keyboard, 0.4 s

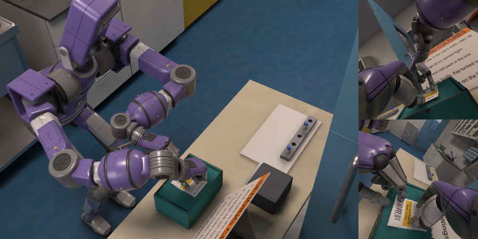R -23 1167 815, 2 100 1, 81 -2 58, 14, tips 15 26 124, 15 67 125, 6 44 74, -10 41 66. L -82 1145 858, 57 71 -41, -63 70 32, 7, tips 15 -31 124, 16 -62 125, 7 -44 74, -10 -40 66. Base. Camera 1275, -4 73 68, 100 6 0

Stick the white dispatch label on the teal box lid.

R> r2 z2 L> a30 f23 w24 i4 e5 l2
